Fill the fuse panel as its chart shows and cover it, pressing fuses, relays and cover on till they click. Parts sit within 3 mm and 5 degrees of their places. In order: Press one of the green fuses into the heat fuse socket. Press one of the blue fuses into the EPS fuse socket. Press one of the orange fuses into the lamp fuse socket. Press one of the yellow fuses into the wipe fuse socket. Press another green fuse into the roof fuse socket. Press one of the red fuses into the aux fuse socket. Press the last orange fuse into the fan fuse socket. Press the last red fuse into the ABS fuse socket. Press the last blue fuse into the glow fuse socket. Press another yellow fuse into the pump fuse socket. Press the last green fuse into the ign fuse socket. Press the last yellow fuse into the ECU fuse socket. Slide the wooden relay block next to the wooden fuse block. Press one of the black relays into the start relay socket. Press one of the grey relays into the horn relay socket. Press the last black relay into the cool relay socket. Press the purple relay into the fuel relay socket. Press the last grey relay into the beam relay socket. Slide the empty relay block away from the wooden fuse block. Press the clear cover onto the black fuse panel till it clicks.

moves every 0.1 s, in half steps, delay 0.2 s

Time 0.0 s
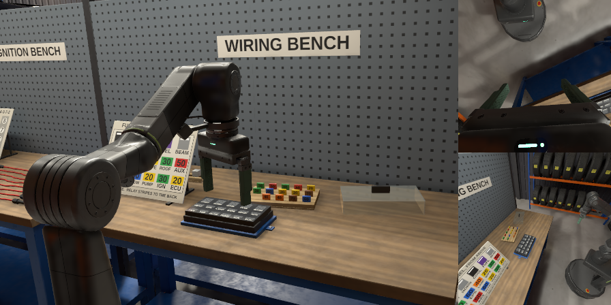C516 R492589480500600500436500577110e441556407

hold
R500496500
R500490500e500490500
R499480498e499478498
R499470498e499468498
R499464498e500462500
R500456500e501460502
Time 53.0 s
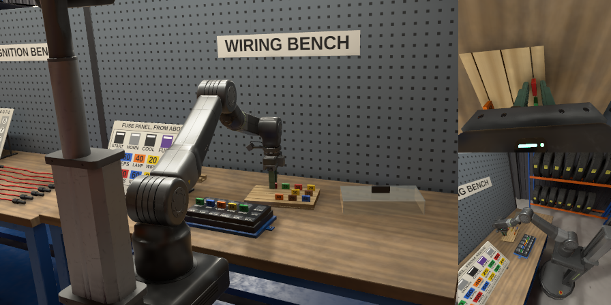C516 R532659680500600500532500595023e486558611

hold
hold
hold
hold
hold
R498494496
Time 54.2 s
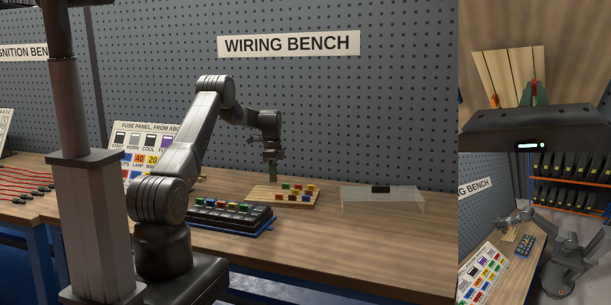C516 R532650679500600500532500595008e485552609

R474480400500506500500
R472492397500506500500
R470496398498506501500
R470496396498508501500
R471496395500508500500
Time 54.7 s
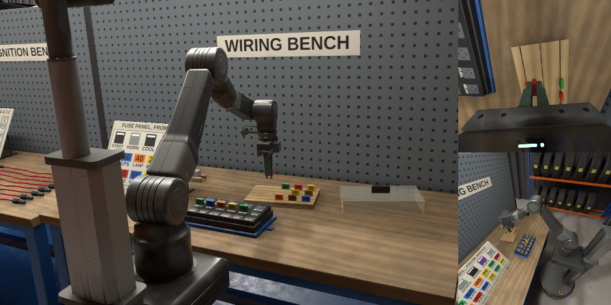C516 R526640658500600501537499593008e480531594

R471496395500506500500
R472498397498506501500
R472498397498506501500
R472496397500506500500
R472498401500508500500
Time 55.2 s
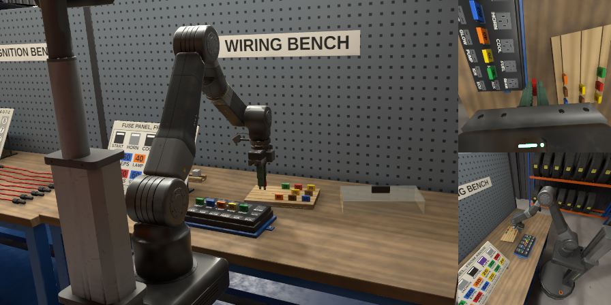C516 R518639629500600501543500590008e476516577

R478510420
R483524444498502501500
R491536469
R498538490
R499524498
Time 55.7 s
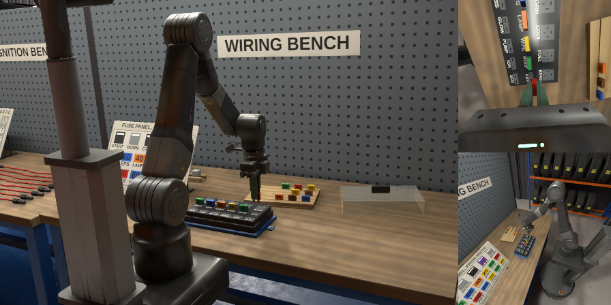C516 R512641606500600500548500588008e473509566

R497508499
hold
R499498498
hold
R499502498
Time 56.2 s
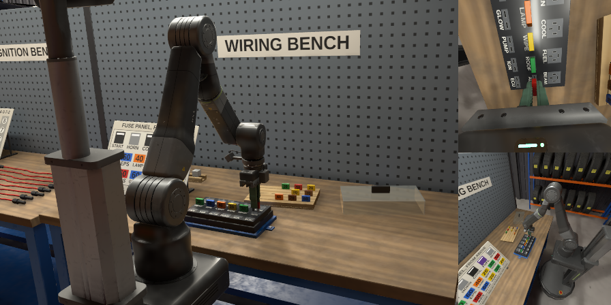C516 R511647605500600500548500588008e474511569

R499506498
R499508498
R499508498
R499512498
R499516498
R499520498
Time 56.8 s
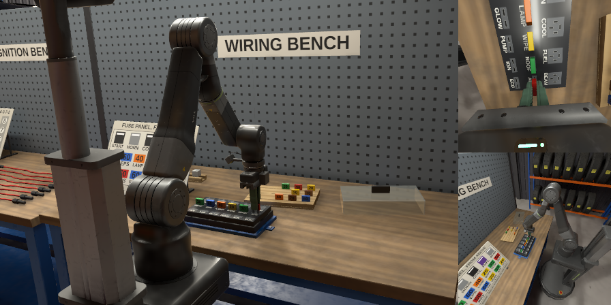C516 R511649605500600500548500588008e475512571

R499522498
R499522498
hold
R499506498
R499498498
